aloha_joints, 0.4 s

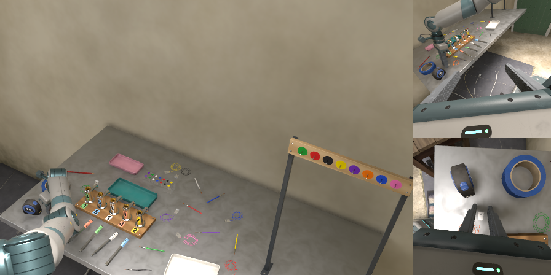R joints 46 10 -15 37 32 -65 142, 785 -232 799, 28 20 -94, 58 -82 0, 30. L joints 24 26 -26 100 -94 80 -63, 523 73 994, -6 -86 -50, -99 10 -5, 128. Torso joints 871. Base. Camera -714 -339 2347, 72 -29 -63, -33 -94 5
[0.410, 0.454, -0.458, 1.750, -1.638, 1.390, -1.097, 1.00, 0.795, 0.171, -0.266, 0.638, 0.552, -1.134, 2.477, 0.23, 0.871, 0.000, 0.000, 0.000]

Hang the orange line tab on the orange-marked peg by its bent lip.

[0.411, 0.454, -0.457, 1.747, -1.637, 1.391, -1.099, 1.00, 0.787, 0.171, -0.266, 0.648, 0.548, -1.133, 2.482, 0.23, 0.871, 0.000, 0.000, 0.000]
